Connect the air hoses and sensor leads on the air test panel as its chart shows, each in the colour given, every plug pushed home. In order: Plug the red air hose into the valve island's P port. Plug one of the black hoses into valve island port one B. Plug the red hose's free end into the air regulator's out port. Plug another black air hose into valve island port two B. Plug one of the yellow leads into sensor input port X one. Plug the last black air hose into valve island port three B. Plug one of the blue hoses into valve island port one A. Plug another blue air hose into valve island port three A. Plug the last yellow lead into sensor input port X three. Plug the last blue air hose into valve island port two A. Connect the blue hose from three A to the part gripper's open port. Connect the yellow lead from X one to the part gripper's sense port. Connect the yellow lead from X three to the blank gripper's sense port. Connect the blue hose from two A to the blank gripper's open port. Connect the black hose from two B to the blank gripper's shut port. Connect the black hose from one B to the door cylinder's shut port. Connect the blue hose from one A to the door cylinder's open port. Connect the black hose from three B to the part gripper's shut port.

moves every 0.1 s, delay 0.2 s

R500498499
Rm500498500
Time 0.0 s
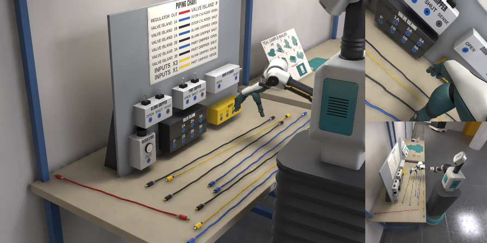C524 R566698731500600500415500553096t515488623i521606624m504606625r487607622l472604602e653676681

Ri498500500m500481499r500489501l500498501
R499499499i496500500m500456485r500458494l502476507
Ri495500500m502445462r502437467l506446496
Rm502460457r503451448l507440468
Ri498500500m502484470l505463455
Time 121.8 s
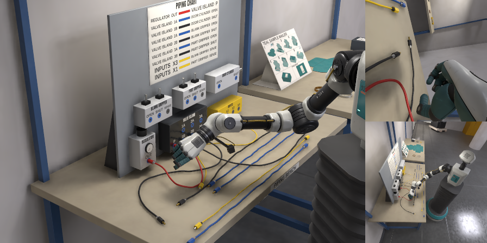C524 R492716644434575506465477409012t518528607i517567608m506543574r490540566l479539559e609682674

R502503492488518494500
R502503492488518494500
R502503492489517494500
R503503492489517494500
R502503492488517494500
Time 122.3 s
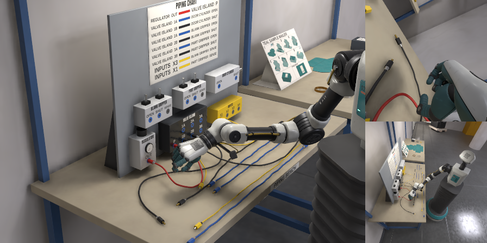C524 R493719641445583508438466429012t518528607i517567608m506543574r490540566l479539559e612688666

R502503492488517495500
R502504492488517494500
R503504492488517494500
R503503492488517494500
R503503492489518494500
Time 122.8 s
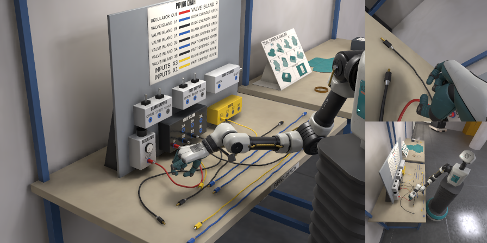C524 R494722638455589505418462457012t518528607i517567608m506543574r490540566l479539559e614693656

R503503492489518494500
R503504492488518494500
R502503492488517494500
R502504492488517494500
R503504492488517494500
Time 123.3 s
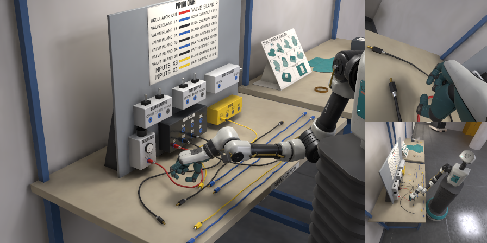C524 R496724634465594498407465490012t518528607i517567608m506543574r490540566l479539559e614696647

R503504492488517494500
R503502492489517494500
R503503492489517494500
R503504492489517494500
R503504492488517494500
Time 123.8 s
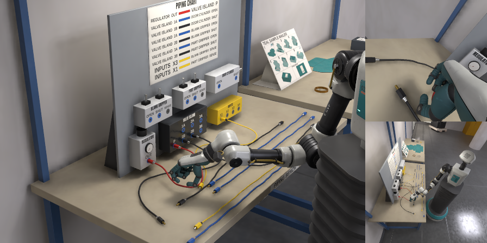C524 R497726630473595488406476522012t518528607i517567608m506543574r490540566l479539559e613697639

R502503492488517494500
R503503492489516494500
R503503493490514495500
R503502494492512496500
R502501496494509497500
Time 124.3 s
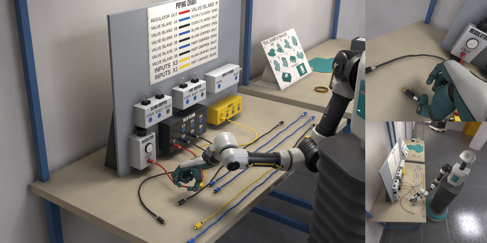C524 R499729626477595476414492551012t518528607i517567608m506543574r490540566l479539559e611697632

R501500497496506498500
hold
hold
R501498499
hold
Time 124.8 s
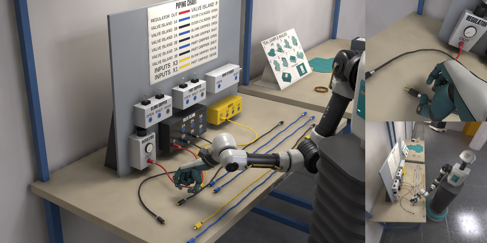C524 R499730625478593471420500560012t518528607i517567608m506543574r490540566l479539559e609697630

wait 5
R500503497500502500500
R498508495500504500500
R496514491500506500500
R494517490501506500500
R495518491
R497516494500502500500
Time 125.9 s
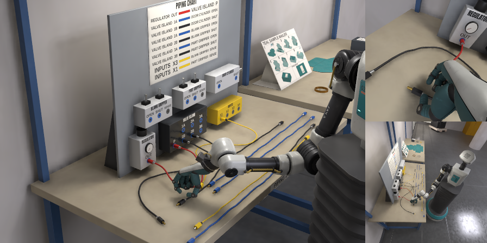C524 R498734623477593473424500565012t518528607i517567608m506543574r490540566l479539559e609697627

R498511497500501500500
R499507498
hold
hold
hold
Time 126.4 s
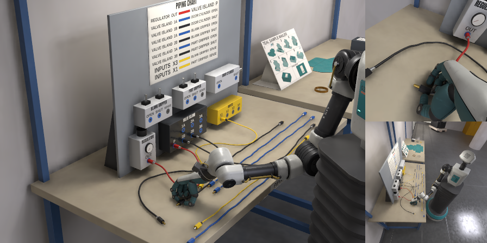C524 R496740621476593474426500567012t518528606i517566608m506543574r490540566l479539559e607696623

Rt500504500i501495500
hold
Rt500504500i501495500
R501501499i500495500
Ri500495500
Rt500501499i500496498
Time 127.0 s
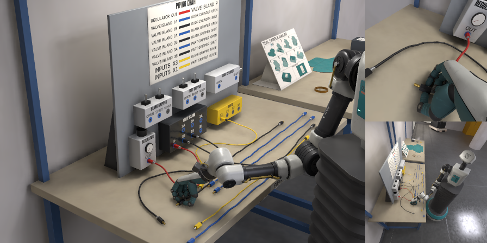C524 R496740621476593474426500567006t518531606i518562608m506543574r490540566l479539559e607696623

Rt501512494i502488493m500500498r500500498l500500498
Rt502521488i504481487m500500497r500500497
Rt503523486i505480486m500500497l501500497
Rt503524485i505479486m500500497r500500497
Rt503524486m500500497r500500497l501501497
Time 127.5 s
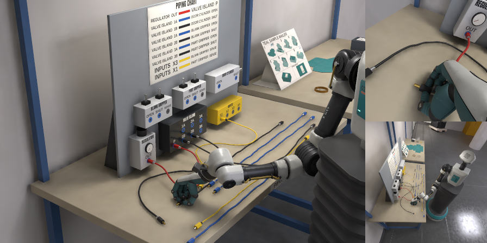C524 R496740621476593474426500567002t518533605i519557606m507543572r490540564l479539558e607696623

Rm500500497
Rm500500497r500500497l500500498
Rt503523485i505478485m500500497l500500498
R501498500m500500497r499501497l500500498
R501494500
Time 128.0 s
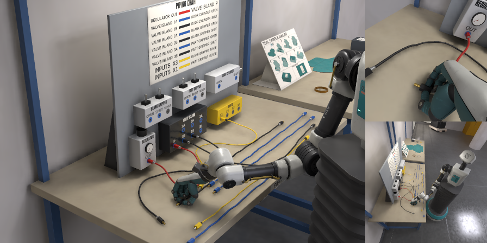C524 R496740621476593474426500567001t518535605i519557607m507543568r491540560l479540554e607696623

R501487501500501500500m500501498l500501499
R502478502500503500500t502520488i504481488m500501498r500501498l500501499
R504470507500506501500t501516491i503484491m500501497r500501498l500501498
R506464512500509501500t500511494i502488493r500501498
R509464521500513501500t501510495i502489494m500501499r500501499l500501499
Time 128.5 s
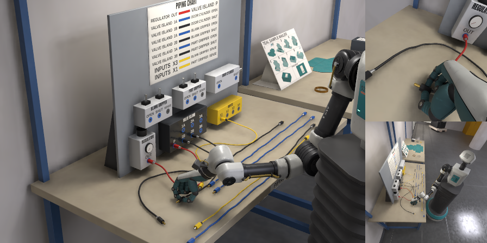C524 R496737621476593474427500568000t518535605i519557607m507544564r490541557l478541552e607697623

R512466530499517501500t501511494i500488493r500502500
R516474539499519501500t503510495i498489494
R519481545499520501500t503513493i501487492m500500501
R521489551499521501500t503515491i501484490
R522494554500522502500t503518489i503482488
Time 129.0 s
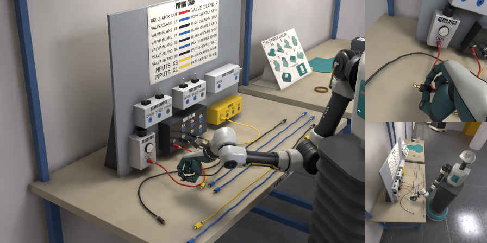C524 R500721633469593479444500583001t517535605i520557608m507545562r490543556l478542550e608697628

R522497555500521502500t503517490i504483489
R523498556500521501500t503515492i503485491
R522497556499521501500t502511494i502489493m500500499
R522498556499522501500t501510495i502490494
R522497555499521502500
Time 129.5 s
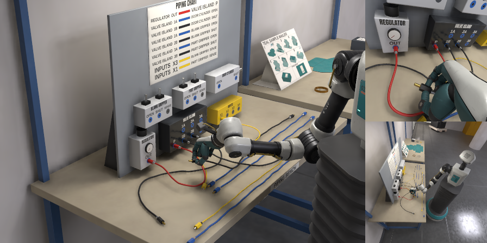C524 R510719659461591490475500597001t518535605i518557607m507545563r490543556l478542550e613696648

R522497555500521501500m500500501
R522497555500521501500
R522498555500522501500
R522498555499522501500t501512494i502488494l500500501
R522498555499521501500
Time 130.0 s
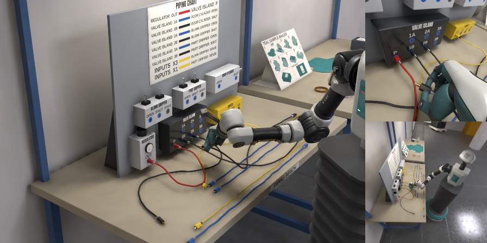C524 R520718686457590503510502599002t519534606i518557607m507545563r490543556l478542550e617686671

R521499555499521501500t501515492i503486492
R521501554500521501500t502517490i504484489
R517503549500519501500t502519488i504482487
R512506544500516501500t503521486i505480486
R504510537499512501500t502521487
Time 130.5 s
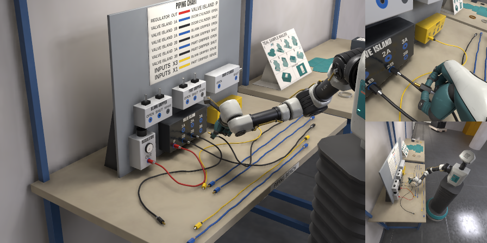C524 R530719714459589517544504590001t519535606i518557607m507545563r490543556l478542551e619670690

R497513531500509501500
R490514523500506500500t502523485i505478484
R485514517
R484511511
R486509509
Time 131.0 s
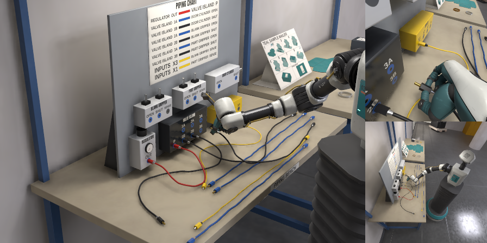C524 R532724732461589524561505579001t519535605i519557607m507545563r490543556l478542551e614669689

R490506506
R494504503t502521487i505479486
R497501500t501517490i503483489m500500499r500500499l500500499
Rt501513493i503486492m500501498r499501498l500501498
Rt500509495i502489494l500501499
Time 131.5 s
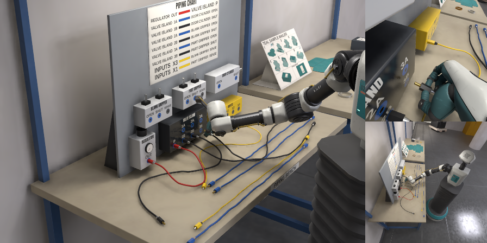C524 R525729737462589524561505579001t519535605i519557607m507545563r490543556l478542551e605674681

R501498499r499500500l501500500
Rt500510495m500499501r500500501
R499498501500499500500t500509495i502490494l501499501
R496498503500497501500i502491495
R494498504
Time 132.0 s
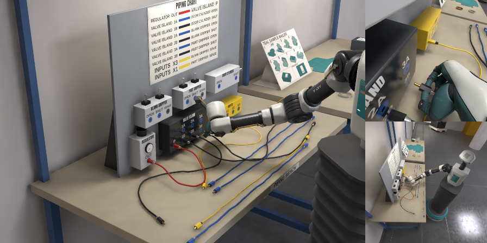C524 R525730737462589524561505579002t518534606i518557607m507546561r489544555l478542550e605674681

R493499504t501508496r500499500
R494499504i501491495
R495498503t500508496
hold
R499498500i502492496
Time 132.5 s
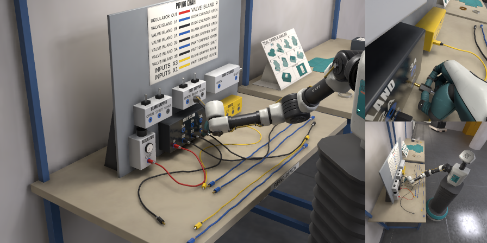C524 R522730739460589523559506581002t519534606i519557608m507545562r490543556l478542551e602674680

Ri502491495
Rt501511495i502489494
Rt501513493i502487492
Rt502514493i503486492
R500496499503500504500t502513493i503487492
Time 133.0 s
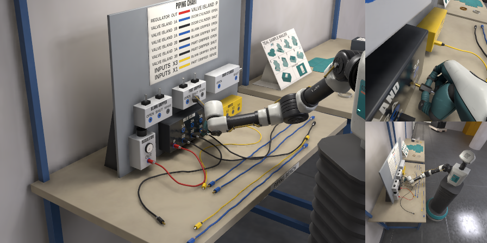C524 R522730740460589523559505580002t518534606i518557608m507545562r490543556l478542551e601674679

R500495499506501508500t501511494i501489493
R500494500508502510500t501509495i502490495
R499494500507502509500t502508496i502491495
R499494500502501502500t502507496i502492496
R499494500497500495500t502507496
